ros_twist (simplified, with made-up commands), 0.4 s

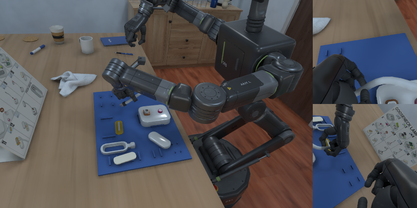R 499 -180 249, -1 1 -100, 85 53 0, 10, tips 18 29 106, 18 64 108, 6 44 74, -10 40 66, -22 39 59. L 542 15 95, -46 9 -88, -21 95 21, 0, tips 17 -36 105, 19 -55 108, 7 -45 62, -10 -43 56, -22 -42 51. Base. Camera 679 696 626, -26 -74 -62, -96 27 8

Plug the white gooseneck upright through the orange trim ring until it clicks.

right_twist: {linear: {x: 0.000, y: 0.000, z: 0.000}, angular: {x: 0.00, y: 0.00, z: 0.00}}
right_gripper: {position: 0.010}
right_thumb: {thumb_x: 0.000, thumb_y: 0.000, thumb_z: 0.000}
right_index: {index_x: 0.000, index_y: 0.000, index_z: 0.000}
right_middle: {middle_x: 0.000, middle_y: 0.000, middle_z: 0.000}
right_ring: {ring_x: 0.000, ring_y: 0.000, ring_z: 0.000}
right_little: {little_x: 0.000, little_y: 0.000, little_z: 0.000}
left_twist: {linear: {x: -0.022, y: 0.017, z: 0.041}, angular: {x: -0.18, y: 0.64, z: 1.31}}
left_gripper: {position: 0.000}
left_thumb: {thumb_x: 0.000, thumb_y: 0.000, thumb_z: 0.000}
left_index: {index_x: 0.000, index_y: 0.000, index_z: 0.000}
left_middle: {middle_x: 0.000, middle_y: 0.000, middle_z: 0.000}
left_ring: {ring_x: 0.000, ring_y: 0.000, ring_z: 0.000}
left_little: {little_x: 0.000, little_y: 0.000, little_z: 0.000}
cmd_vel: {linear: {x: 0.000, y: 0.000}, angular: {z: 0.000}}
